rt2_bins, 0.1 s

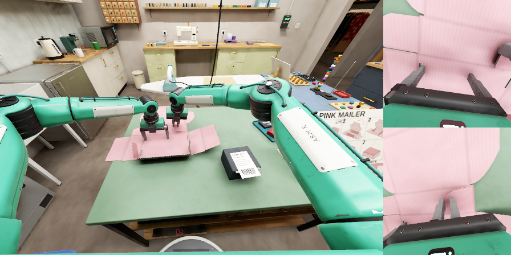R 719 89 32, 17 16 -97, 12 -98 -14, 13. L 630 188 15, 0 0 -100, 9 -100 0, 109. Base. Head -1 41. Camera 138 0 523, 75 -1 -66, -1 -100 0

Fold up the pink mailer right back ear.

0 128 126 138 128 128 128 226 127 142 132 125 128 128 16 128 128 128 128 128
